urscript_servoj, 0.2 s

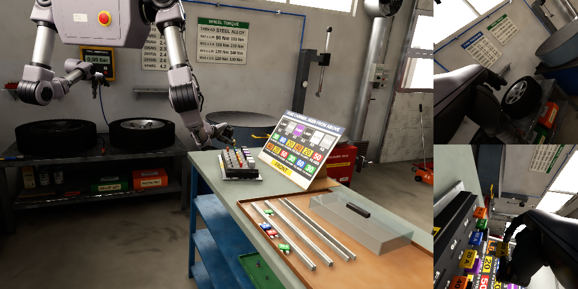R joints -30 19 81 -100 -40 74, 303 -476 127, 22 -87 -45, 97 13 22, 13, tips 15 26 109, 22 64 110, 5 45 63, -12 43 56, -28 40 51. L joints -25 5 135 0 -45 -2, 408 288 310, 47 8 -88, -88 10 -46, 96, tips 15 12 123, 26 -105 124, 5 -106 125, -16 -106 122, -40 -102 103. Torso joints 714. Base. Camera -1004 -588 508, 94 14 -29, 17 -98 5
servoj([-0.5316, 0.3245, 1.4097, -1.7378, -0.7050, 1.2865]) # right
rq_move(219) # right
set_thumb([0.015, 0.026, 0.109]) # right
set_index([0.022, 0.064, 0.110]) # right
set_middle([0.005, 0.045, 0.063]) # right
set_ring([-0.012, 0.043, 0.056]) # right
set_little([-0.028, 0.040, 0.051]) # right
servoj([-0.4362, 0.0834, 2.3571, -0.0061, -0.7859, -0.0420]) # left
rq_move(0) # left
set_thumb([0.015, 0.012, 0.123]) # left
set_index([0.026, -0.105, 0.124]) # left
set_middle([0.005, -0.106, 0.125]) # left
set_ring([-0.016, -0.106, 0.122]) # left
set_little([-0.040, -0.102, 0.103]) # left
set_torso([0.714])
set_base([0.000, 0.000, 0.0000])

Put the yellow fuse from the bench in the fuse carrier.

servoj([-0.4737, 0.2872, 1.3062, -1.9564, -0.7448, 1.5292]) # right
rq_move(255) # right
set_thumb([0.020, 0.047, 0.099]) # right
set_index([0.020, 0.044, 0.099]) # right
set_little([-0.027, 0.039, 0.051]) # right
servoj([-0.4368, 0.0846, 2.3573, -0.0040, -0.7855, -0.0413]) # left
